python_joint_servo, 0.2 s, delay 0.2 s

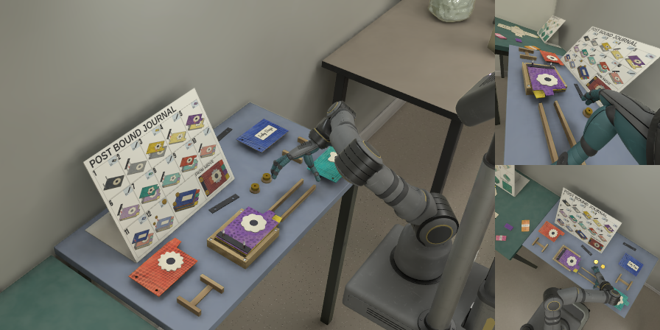R joints -43 50 -82 112 91 96 -94, 449 5 76, -18 33 -93, 80 60 6, 81, tips 13 -23 96, 18 101 97, 3 102 98. Torso joints 457. Base. Camera -220 1197 1264, 44 -63 -64, -80 -60 4
arm.servo_j([-0.754, 0.868, -1.438, 1.954, 1.588, 1.682, -1.647])
arm.gripper.move(0.081)
arm.move_thumb(0.013, -0.023, 0.096)
arm.move_index(0.018, 0.101, 0.097)
arm.move_middle(0.003, 0.102, 0.098)
torso.move(0.457)
base.move(0.000, 0.000, 0.000)

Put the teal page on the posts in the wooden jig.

arm.servo_j([-0.428, 0.842, -1.312, 1.925, 1.598, 1.716, -1.542])
arm.move_thumb(0.013, -0.022, 0.096)
